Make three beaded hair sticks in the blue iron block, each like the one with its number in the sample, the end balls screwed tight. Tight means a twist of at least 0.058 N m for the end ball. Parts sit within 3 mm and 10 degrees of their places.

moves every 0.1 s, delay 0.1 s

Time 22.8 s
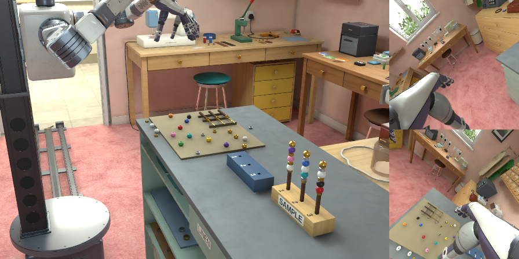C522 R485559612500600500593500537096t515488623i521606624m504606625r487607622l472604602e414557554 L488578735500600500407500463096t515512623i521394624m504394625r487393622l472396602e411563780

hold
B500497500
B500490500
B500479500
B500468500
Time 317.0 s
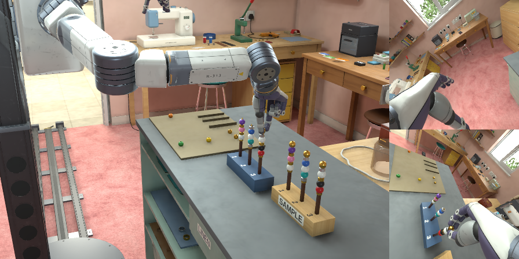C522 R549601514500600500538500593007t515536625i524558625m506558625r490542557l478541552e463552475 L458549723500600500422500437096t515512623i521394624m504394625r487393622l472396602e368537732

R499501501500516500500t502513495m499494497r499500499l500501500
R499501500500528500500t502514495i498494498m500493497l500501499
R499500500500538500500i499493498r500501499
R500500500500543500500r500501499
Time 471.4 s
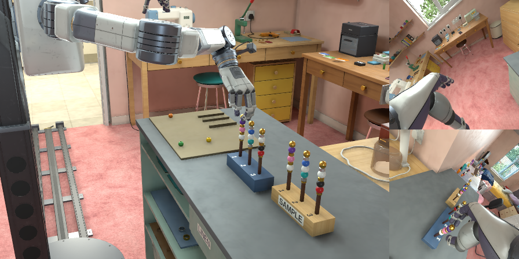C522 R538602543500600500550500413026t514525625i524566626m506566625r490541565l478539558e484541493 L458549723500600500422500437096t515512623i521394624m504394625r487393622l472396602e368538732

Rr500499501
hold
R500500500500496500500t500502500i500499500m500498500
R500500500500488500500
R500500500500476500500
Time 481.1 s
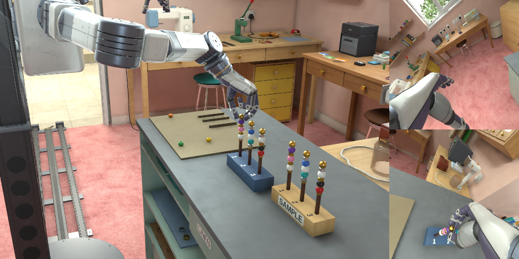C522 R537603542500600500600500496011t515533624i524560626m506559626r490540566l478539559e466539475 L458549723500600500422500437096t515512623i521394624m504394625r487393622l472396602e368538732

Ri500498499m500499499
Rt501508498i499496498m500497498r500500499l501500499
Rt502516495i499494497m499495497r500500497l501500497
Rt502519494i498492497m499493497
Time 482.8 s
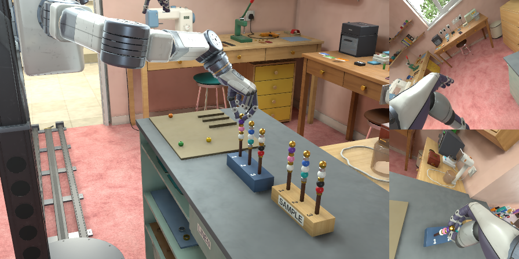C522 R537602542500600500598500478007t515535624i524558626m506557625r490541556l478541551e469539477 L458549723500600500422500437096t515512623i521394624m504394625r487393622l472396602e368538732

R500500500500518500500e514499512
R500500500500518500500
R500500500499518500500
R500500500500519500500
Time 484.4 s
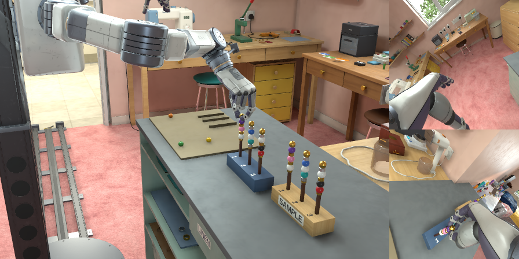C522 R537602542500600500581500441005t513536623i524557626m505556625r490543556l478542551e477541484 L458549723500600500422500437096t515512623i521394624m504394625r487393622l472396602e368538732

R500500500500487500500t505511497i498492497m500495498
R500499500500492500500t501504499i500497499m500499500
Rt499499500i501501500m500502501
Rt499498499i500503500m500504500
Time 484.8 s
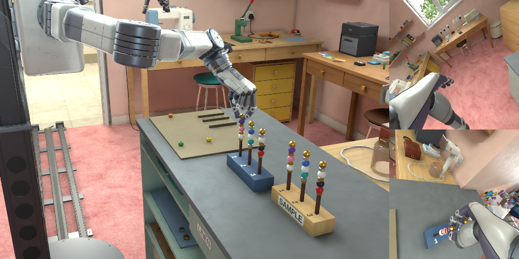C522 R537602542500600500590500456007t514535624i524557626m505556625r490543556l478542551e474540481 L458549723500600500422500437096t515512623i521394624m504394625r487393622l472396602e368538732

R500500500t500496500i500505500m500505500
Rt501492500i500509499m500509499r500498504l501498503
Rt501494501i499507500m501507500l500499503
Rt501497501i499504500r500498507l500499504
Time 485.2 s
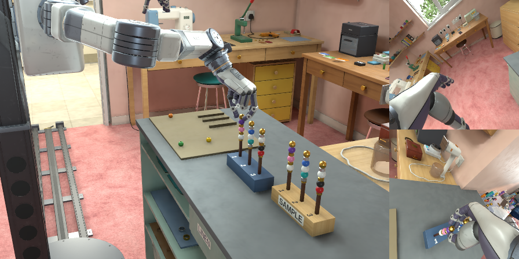C522 R537602542500600500590500456017t514530624i525563625m505562625r490543557l478542552e474540481 L458549723500600500422500437096t515512623i521394624m504394625r487393622l472396602e368538732

Rr500500504l500499502
Rr500500504l500500502
Rr500500502l500500502
Rr500500502
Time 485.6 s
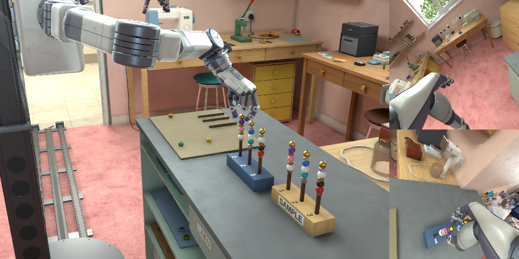C522 R537602542500600500590500456024t515527624i524567625m506567625r490541563l478540556e474540481 L458549723500600500422500437096t515512623i521394624m504394625r487393622l472396602e368538732

Rr500500502l500500502
hold
R500500500500497500500t501504499i500498500m500499500r500499501l501499502
R500500500500491500500t501509498i500496499m500497499r500500499l501499500
R500500500500486500500t500504499i500498499m500499499r500499500l501499501
R500500500500484500500t501508498i499496499m500496499r500500498l501500499
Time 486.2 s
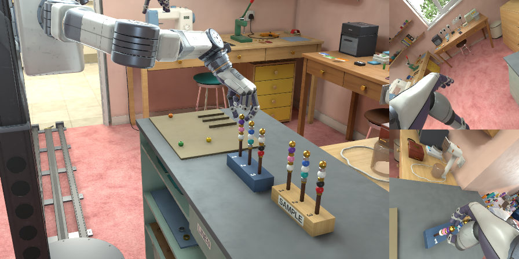C522 R537602542500600500592500460019t515531624i524565625m506566625r490540566l478539559e473540480 L458549723500600500422500437096t515512623i521394624m504394625r487393622l472396602e368538732

R500500500500487500500t500495501i500501501m500500501r500500501l500500501
Rl500500501
R500500500500497500500
hold
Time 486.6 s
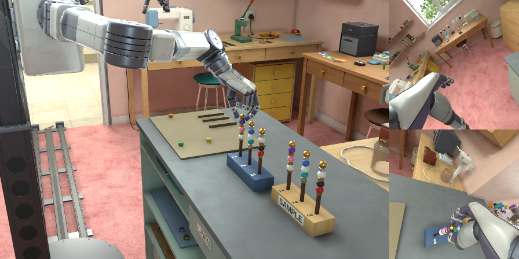C522 R537602542500600500597500476018t516531624i523564625m506564625r490540566l479539559e470540478 L458549723500600500422500437096t515512623i521394624m504394625r487393622l472396602e368538732

hold
hold
R501500499t500502500i500498500m500499500
Rt500507499i500496499m500497499r500500498l500500499
Rt500505500i500494500m500495500r499500500l501500500
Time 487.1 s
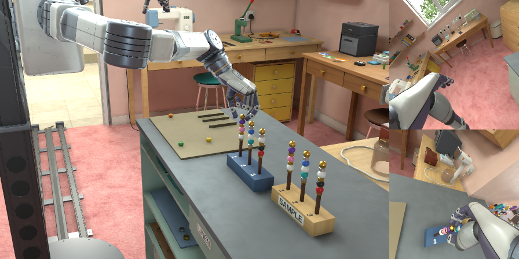C522 R537602542500600500597500477020t515529624i524564626m506564625r490540566l479539560e470540477 L458549723500600500422500437096t515512623i521394624m504394625r487393622l472396602e368538732

R501500500i500495500r500500501
Rt500502501i500496500m500496501r500500501l500500501
Rt500498500m500495500
Ri500499500m500495500
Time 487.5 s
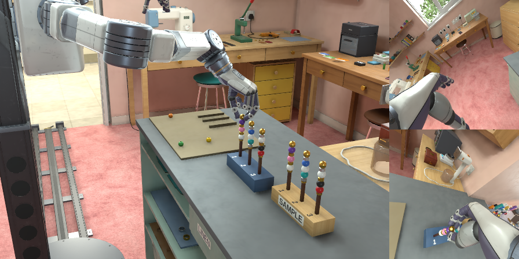C522 R538602542500600500597500477011t515533624i524559626m506560625r490540566l479539560e470540478 L458549723500600500422500437096t515512623i521394624m504394625r487393622l472396602e368538732

R500500500t500505498i500497499m500499499l500500499
Rt501514496i499495498m500498498r500500497l500500497
Rt501513497l501500497
Rt501512497i499495498m500496498r500500497
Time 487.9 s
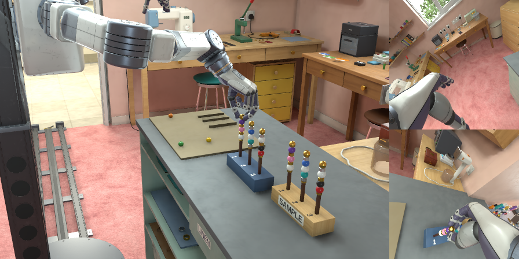C522 R538602542500600500597500477009t515534624i524557625m506558625r490540566l478539559e470540478 L458549723500600500422500437096t515512623i521394624m504394625r487393622l472396602e368538732

Ri499493498m500494497r500500497l501501497
Rr500500497
Rr500500497
Rt501512497r500500497l500500498
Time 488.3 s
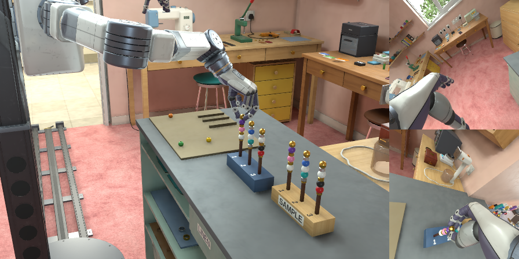C522 R538602542500600500597500477008t515535624i524557625m507558625r490540561l479540555e470540478 L458549723500600500422500437096t515512623i521394624m504394625r487393622l472396602e368538732

R500500500500502500500
R499500500500505500500t502513496r500501497l500501498
R499500500500510500500l500501498
R498500501500516500500i498493497m499494497e511500509
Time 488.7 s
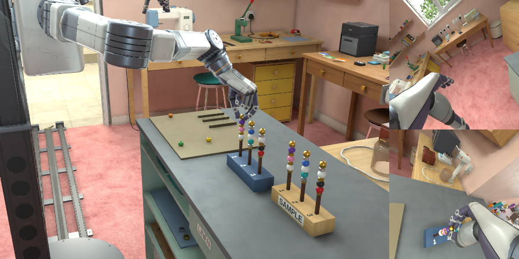C522 R538602542500600500596500473007t515535624i524557625m507558625r490541558l479541553e470540478 L458549723500600500422500437096t515512623i521394624m504394625r487393622l472396602e368538732

R499500501500519500500r500501499l500501499
R500500501500520500500t502513495i498492497m499493497l500501499
R500500500500519500500t502514495r499501499
R500500500500518500500t503514495r499501499
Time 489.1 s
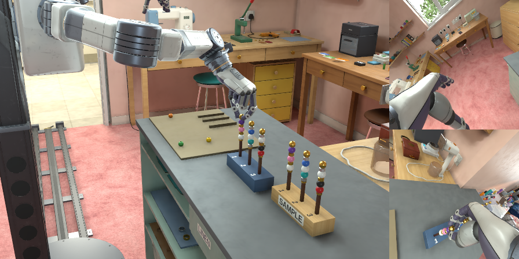C522 R537602542500600500587500451007t514535624i524557625m506558625r490542557l478542551e474540482 L458549723500600500422500437096t515512623i521394624m504394625r487393622l472396602e368538732

R500500500500518500500
R500500500500518500500t505514495r500501499e514499515
R500500500499519500500t505515495
R500500500499519501500i498492497m500492497
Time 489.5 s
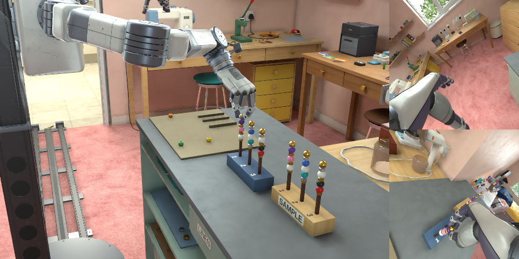C522 R537602542500600501575500434006t513536624i524556625m506558625r490542556l478542551e479541486 L458549723500600500422500437096t515512623i521394624m504394625r487393622l472396602e368538732

R500501501500518501500t506515495
R500501500500518500500
R500501500500518500500
R500501500500519500500
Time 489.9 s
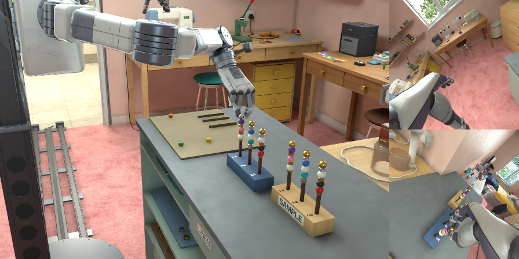C522 R537602542500600500555500416006t513536624i525556625m506558625r490543556l478542551e483541491 L458549723500600500422500437096t515512623i521394624m504394625r487393622l472396602e368538732

R500501500500520500500
R500501500500523500500t509515495m499491496
R500500500500521501500
hold
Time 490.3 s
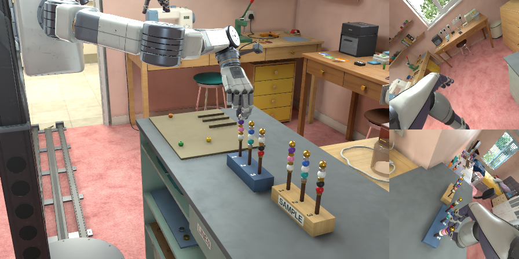C522 R537602542501600500530500405006t513536624i524555624m506559626r490543556l478542551e486543496 L458549723500600500422500437096t515512623i521394624m504394625r487393622l472396602e368538732

hold
R499501500500501500500
Rt503515495m500489495
Rt499513496
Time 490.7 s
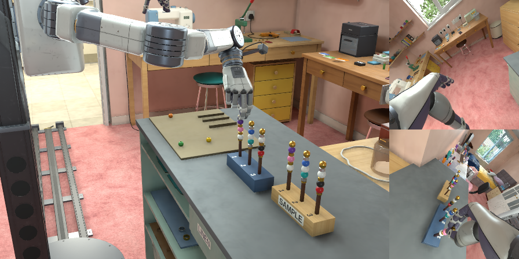C522 R537602542500600500523500403003t520538623i524553624m506559625r490543556l478542551e487544498 L458549723500600500422500437096t515512623i521394624m504394625r487393622l472396602e368538732

Rt496510496
hold
R500500500500499500500t495511496
R500500500500493500500
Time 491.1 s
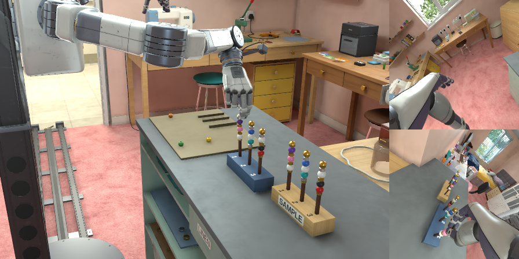C522 R537602543500600500523500403000t522539623i523551623m506558625r490543556l478542551e487544498 L458549723500600500422500437096t515512623i521394624m504394625r487393622l472396602e368538732

R500500500500487500500
R500501500500485500500t494509497i499498499m499491496
R500501499500487500500t495507498m499493497e494496491
R500501499500492500500t498502499i500499500m500498499
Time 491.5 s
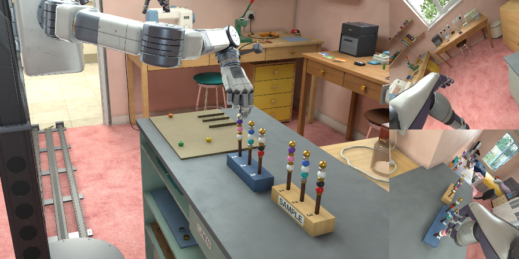C522 R537602543500600500535500406000t521540623i523552623m506557625r490543556l478542551e486543496 L458549723500600500422500437096t515512623i521394624m504394625r487393622l472396602e368538732

R500501500500496500500t500499500i501501500m501502500
R500501500t500497500i501503500m501504500
Rt499495500i500505500m500505500
Rt496489501i500510501m500508500r500498504l500498503
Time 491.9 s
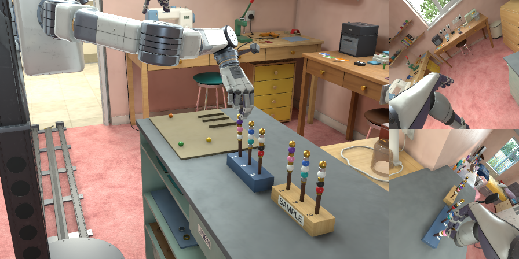C522 R537602543500600500542500409004t522538623i524554623m507560625r490543556l478542551e485543495 L458549723500600500422500437096t515512623i521394624m504394625r487393622l472396602e368538732

Rt493488501i500510502r500499503l500499503
Ri500508501m500503500r500498507l501498506
Rt496498500i500504501r500499504l501499503
Rt499501500i500502500
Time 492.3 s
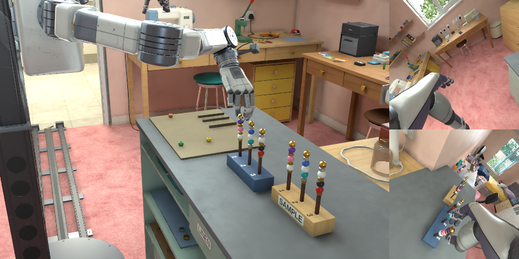C522 R537602542500600500542500409025t516526624i523564625m506567625r490541561l478540555e485543495 L458549723500600500422500437096t515512623i521394624m504394625r487393622l472396602e368538732

Rr500500502l500500502
Ri500501500r500500502
Rr500500502
Rr500500502l500500502
Rr500500502
hold
R500500500500496500500t500502500i500499500m500499500
R500500500500488500500t500507498i500497499m500497499r500500498l501500499
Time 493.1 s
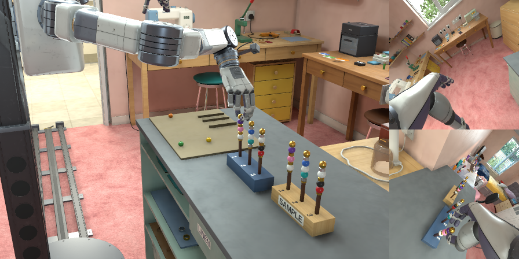C522 R537602542500600500542500409024t515527624i524566625m506566625r490540566l478540559e485543495 L458549723500600500422500437096t515512623i521394624m504394625r487393622l472396602e368538732

R500500500500483500500t500502500i500499500m500499500r500500499l501499500
R500500500500481500500t500505499i500498500m500498500r500500499l501500499
R499500500500481499500t500497501i500502501m500501501r500500501l500500501
R497500500500480500500t500503500i500499500m500498500r500501500l500500499
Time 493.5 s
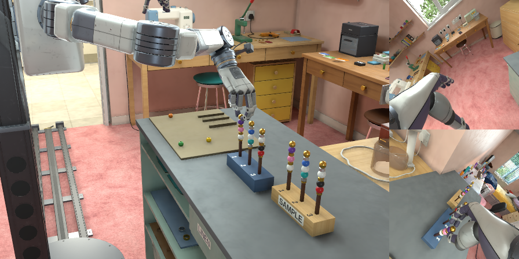C522 R537602543500600500558500418018t515531624i524564625m506564625r490540565l479539559e483542491 L458549723500600500422500437096t515512623i521394624m504394625r487393622l472396602e368538732

R496500500500483500500t500499501m500499500r500500501l500500501
R497500501500490500500t500504499i500497499m500497499r500500499l500500499
Rt500501500i500499500m500499500r500500501l500500501
Rt500505499i500498500m500498500r500500499l500500499
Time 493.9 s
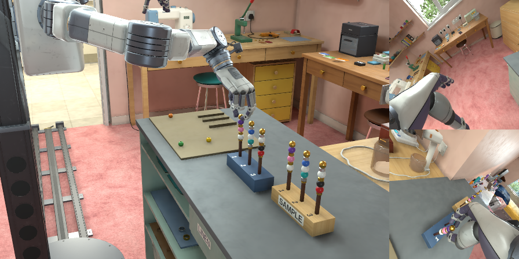C522 R536602543500600500574500432016t515532624i524563625m506563625r490540565l479539559e479541487 L458549723500600500422500437096t515512623i521394624m504394625r487393622l472396602e368538732

Rt500501501i500497501m500497501r500500501l500500501
Rt500502501m500496501
R500500499t500497501i500495500m500495500
Ri500494500m500500499
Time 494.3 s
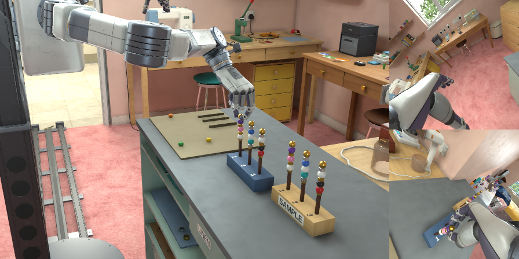C522 R536602543500600500574500433011t515534624i524561626m506560626r490540566l478539559e479541487 L458549723500600500422500437096t515512623i521394624m504394625r487393622l472396602e368537732

Rt500504499i500498499m500498499
Rt500511497i499498499m500498499r500500498l501500498
Rt501512497m500496499r500500497
Rt501508498l501500497
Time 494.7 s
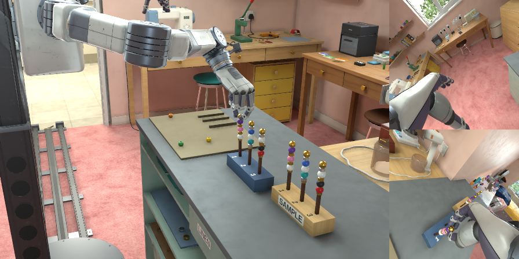C522 R536602543500600500574500433009t515534624i524559626m506559625r490540566l479539559e479541487 L458549723500600500422500437096t515512623i521394624m504394625r487393622l472396602e368538732

R500500500500503500500i499496499r500500497
R501500500500507500500r500500497l500500498
R502500500500513500500r500500497l500500498e508497508
R502500500500517500500r500500497l500500498
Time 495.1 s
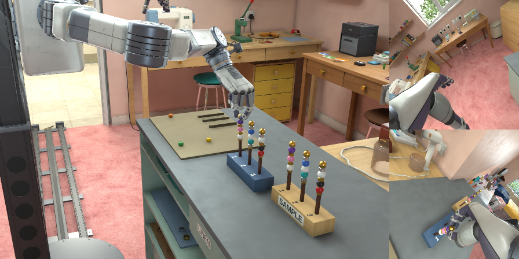C522 R536602542500600500571500430008t515535624i523559626m507559625r490540562l479539556e480542487 L458549723500600500422500437096t515512623i521394624m504394625r487393622l472396602e368538732

R502500499500519500500r500500497l501501498
R502501500500520500500
R502500499500521500500m499495498r500501498l500501498
R501500500500521500500
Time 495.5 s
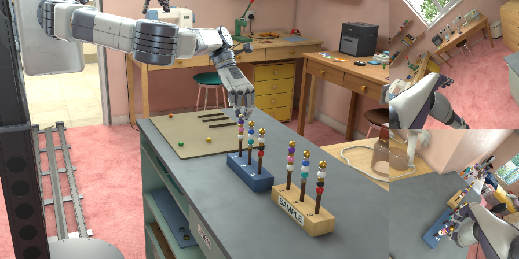C522 R537602542500600500553500415008t514535624i523559626m507559625r490540559l479540554e483542492 L458549723500600500422500437096t515512623i521394624m504394625r487393622l472396602e368538732

R500500500500520500500t503508498l500501498
R500501500500518500500r499501499l500501499
R500501500500514500500
Rr499501499
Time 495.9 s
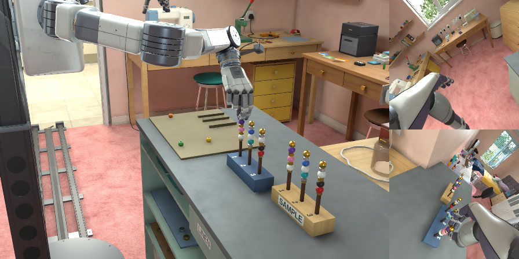C522 R537602542500600500530500404008t513535624i523559626m506558625r490541557l479541552e487543497 L458549723500600500422500437096t515512623i521394624m504394625r487393622l472396602e368538732

hold
Rt504509497i499496498m500495498r500501499
Rt505510497i499495498
Rt504508498i499496499m500496498
Rt501503500i500499500m500499500
Rt500499500i500501500m500501500r500499500
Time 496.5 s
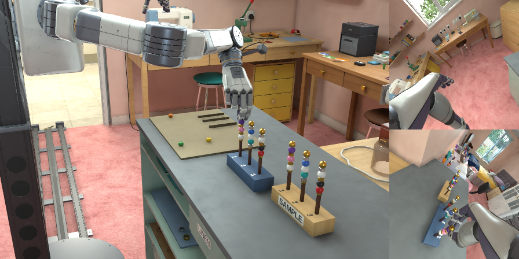C522 R537602542500600500523500403008t513536624i524559626m506558625r490542556l478542551e487544498 L458549723500600500422500437096t515512623i521394624m504394625r487393622l472396602e368538732

Rt500497500i500503500m500503500
Rt500495500i500505500m500505500
Rt501492500i500508500m500508500r500499504l500499501
Rt502494500i500505500m500506500l501498505
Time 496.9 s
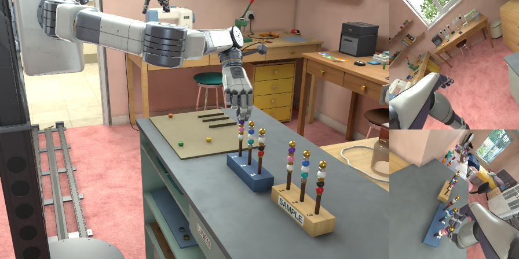C522 R537602542500600500523500403014t513532624i524562626m506561625r490541556l478542552e487544498 L458549723500600500422500437096t515512623i521394624m504394625r487393622l472396602e368538732

Rt502497500r500501505
Rr500500505l500499503
Ri500499500r500499504l500500502
Rr500499503l500500502
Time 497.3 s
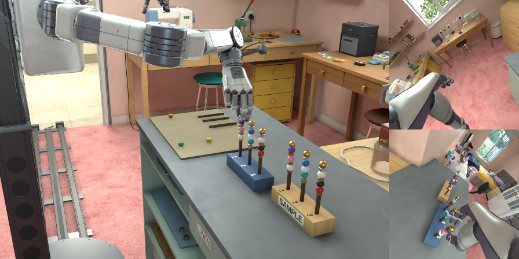C522 R537602542500600500523500403025t515527624i524567626m506567625r490541562l479540556e487544498 L458549723500600500422500437096t515512623i521394624m504394625r487393622l472396602e368538732

Rr500500502
Rl500500502
Rr500500501
R500496500
R500490500
R499482500500498500500t500492500i500508500m501508500e500486498
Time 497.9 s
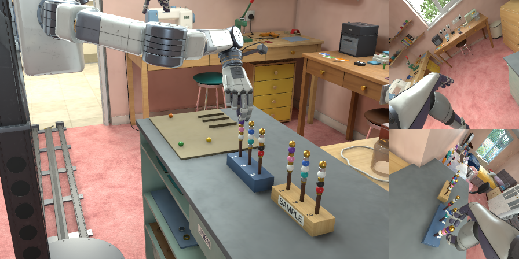C522 R537602542500600500523500403024t515527624i524566626m506567625r490540566l478539559e487544498 L458549723500600500422500437096t515512623i521394624m504394625r487393622l472396602e368538732

R497474500500495500500e499478496
R494473500500490500500e496474491
R490479500500485500500m500502500e491481488
R488487500500481500500e488489484
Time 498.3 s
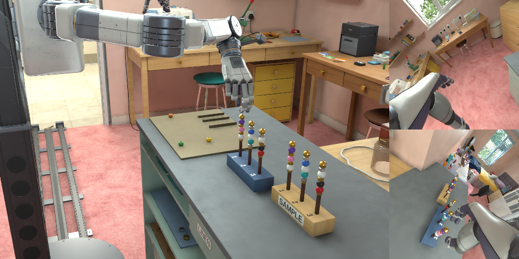C522 R537595542500600500527500404038t515520624i524573626m507574625r490540566l478540559e487537496 L458549723500600500422500437096t515512623i521394624m504394625r487393622l472396602e368538732

R487491500500479500500e486495482
R488491500500478501500e485496482
R488490500500478500500e484496482
R487490500500479500500
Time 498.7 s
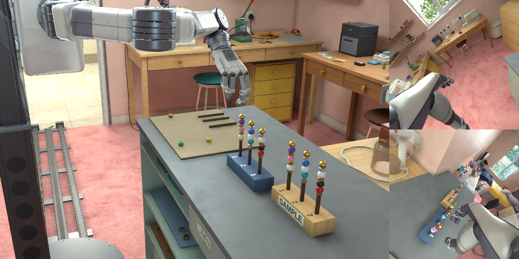C522 R532589542500600500553500415040t515519624i524574626m507574625r490540566l478540559e482534490 L458549723500600500422500437096t515512623i521394624m504394625r487393622l472396602e368537732

R487490500500479500500
R487490501500478500500
R488491500500478500500
R488491500500479500500
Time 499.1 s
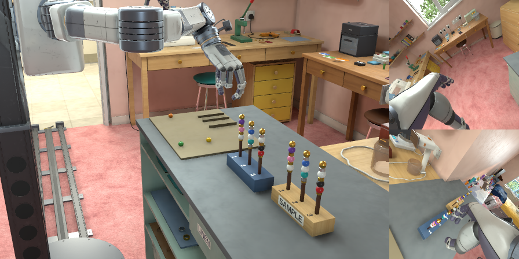C522 R527585542500600500574500433040t515519624i524574626m507574625r490540566l478540559e475533483 L458549723500600500422500437096t515512623i521394624m504394625r487393622l472396602e368538732

R487490500500479500500
R487490501500479500500
R488490500500479500500
R488491500500479500500
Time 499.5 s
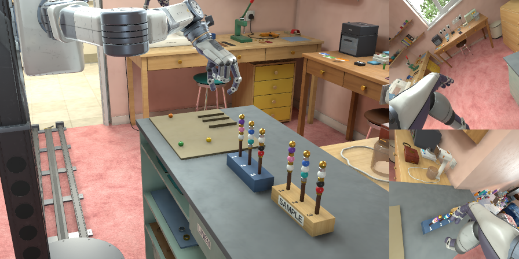C522 R522582542500600500590500457040t515519624i524574626m507574625r490540566l478540559e468533476 L458549723500600500422500437096t515512623i521394624m504394625r487393622l472396602e368538732

R488490500500479500500
R488491500501480500500
R488491500501481500500
R490493500500484500500
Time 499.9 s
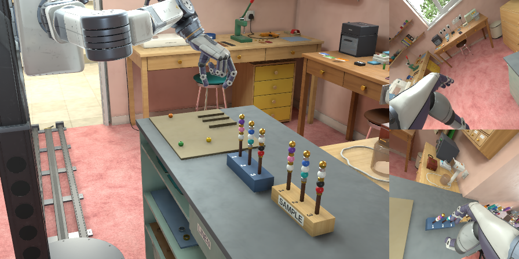C522 R518579542500600499598500479040t515519624i524574626m507574625r490540566l478540559e459534470 L458549723500600500422500437096t515512623i521394624m504394625r487393622l472396602e368538732

R494495500500489500500
R497497500500494500500
hold
hold
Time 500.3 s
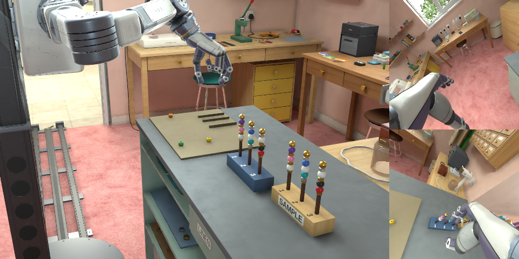C522 R515576542500600500600500499040t515519624i524574626m507574625r490540566l478540559e454535467 L458549723500600500422500437096t515512623i521394624m504394625r487393622l472396602e368538732

hold
hold
hold
hold
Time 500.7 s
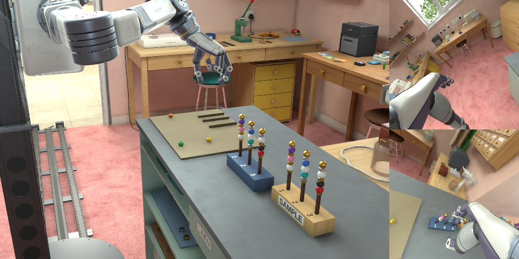C522 R515576542501600500600499499040t515519624i524574626m507574625r490540566l478540559e454535467 L458549723500600500422500437096t515512623i521394624m504394625r487393622l472396602e368538732

hold
hold
hold
hold
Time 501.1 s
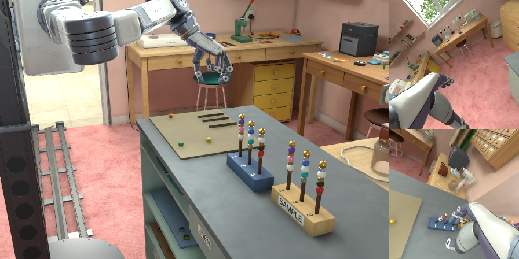C522 R515576542500600500600500499040t515519624i524574626m507574625r490540566l478540559e454535467 L458549723500600500422500437096t515512623i521394624m504394625r487393622l472396602e368538732

done
